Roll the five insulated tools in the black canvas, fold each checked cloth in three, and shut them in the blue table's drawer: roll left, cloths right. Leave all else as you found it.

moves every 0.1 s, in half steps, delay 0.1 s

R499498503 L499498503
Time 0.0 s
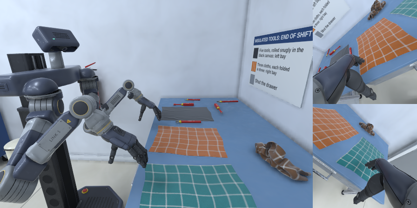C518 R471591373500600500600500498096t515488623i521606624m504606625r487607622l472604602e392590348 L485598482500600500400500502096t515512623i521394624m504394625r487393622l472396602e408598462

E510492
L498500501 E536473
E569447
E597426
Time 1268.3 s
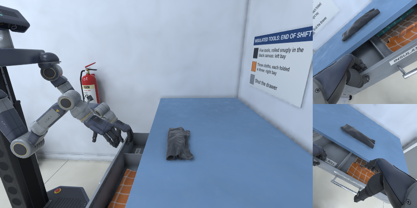C518 R438596417495598518599507491095t515492624i521601625m504602625r487602622l472601604e355593409 L448629470507600494401507510011t515463624i521438626m504437625r488436621l473440609e362593530

B496500500
hold
hold
B499500500
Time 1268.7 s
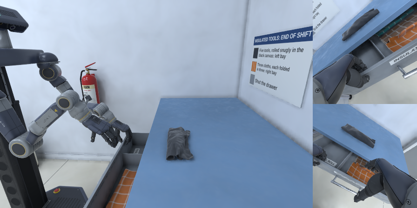C518 R437596417495598518599507491095t515492624i521601625m504602625r487602622l472601604e354593410 L446629470507600494401507510011t515463624i521438626m504437625r488436621l473440609e360593530

B497500500
B496500500
Lt501483494i500513496l499502499 B495500500
B493500500
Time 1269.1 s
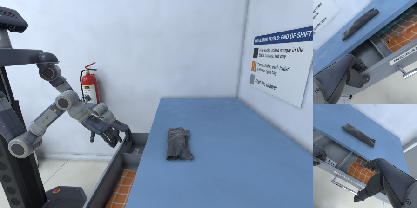C518 R436596417495598518599507491095t515492624i521601625m504602625r487602622l472601604e353593410 L445629470507600494401507510011t515463624i521438626m504437625r488436621l473440609e359593530

B492500500
B491500500
B490500500
B490500500
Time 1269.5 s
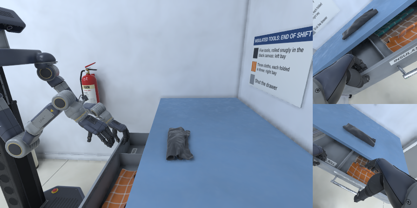C518 R432596418495598518599507491095t515492624i521601625m504602625r487602622l472601604e349593410 L442629470507600494401507510011t515463624i522438626m504437625r488436621l472440609e356593530

B490500500
Ll501502500 B490500500
B490500500
B491500500
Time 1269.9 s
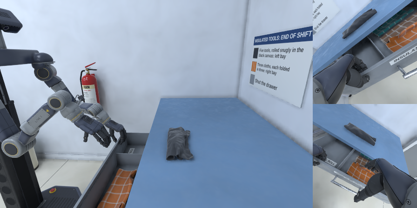C518 R428596418495598518599507491095t515492624i521601625m504602625r487602622l472601604e345593411 L437629471507600494401507510011t515463624i522438626m504437625r488436621l472440609e352593531

B492500500
B492500500
B493500500
B495500500
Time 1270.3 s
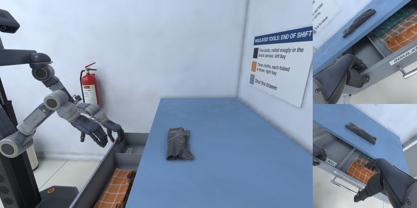C518 R424596419495598518599507491095t515492624i521601625m504602625r487602622l472601604e341593411 L433629471507600494401507510011t515463624i522438626m504437625r488436621l473440609e348593531

B497500500
B498500500
hold
B499500500
